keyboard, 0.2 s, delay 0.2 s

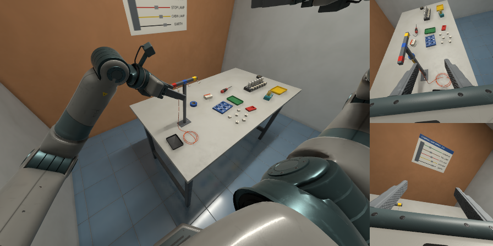R 253 -31 485, -34 7 94, 90 -25 34, 128. L -37 259 466, 56 59 58, 66 11 -74, 71. Camera 608, 0 68 73, 100 0 0

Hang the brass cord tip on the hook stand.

esc
